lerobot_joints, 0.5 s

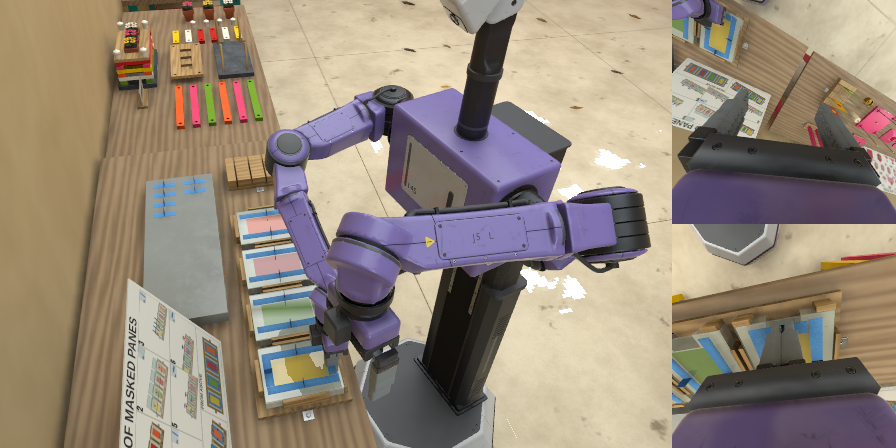R joints 89 1 68 86 -67 -80 125, 413 85 16, 0 0 -100, 29 96 0, 5. L joints 155 35 30 76 -3 -116 54, 520 334 424, 0 0 -100, 0 100 0, 94. Torso joints 809. Base. Camera 765 673 1054, -38 -63 -68, -87 49 2
{"right_j1.pos": 88.5, "right_j2.pos": 0.6, "right_j3.pos": 67.8, "right_j4.pos": 85.8, "right_j5.pos": -67.0, "right_j6.pos": -80.0, "right_j7.pos": 124.8, "right_grip.pos": 5, "left_j1.pos": 155.4, "left_j2.pos": 35.4, "left_j3.pos": 30.2, "left_j4.pos": 76.3, "left_j5.pos": -2.9, "left_j6.pos": -116.5, "left_j7.pos": 54.1, "left_grip.pos": 100, "t1.pos": 808.6, "forward.pos": 0.0, "left.pos": 0.0, "turn_left.pos": 0.0}

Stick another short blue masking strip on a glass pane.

{"right_j1.pos": 91.7, "right_j2.pos": 2.4, "right_j3.pos": 69.1, "right_j4.pos": 88.6, "right_j5.pos": -64.0, "right_j6.pos": -81.9, "right_j7.pos": 125.0, "right_grip.pos": 20, "left_j1.pos": 155.5, "left_j2.pos": 35.2, "left_j3.pos": 30.2, "left_j4.pos": 76.0, "left_j5.pos": -2.5, "left_j6.pos": -116.9, "left_j7.pos": 54.3, "left_grip.pos": 100, "t1.pos": 806.3, "forward.pos": 0.0, "left.pos": 0.0, "turn_left.pos": 0.0}
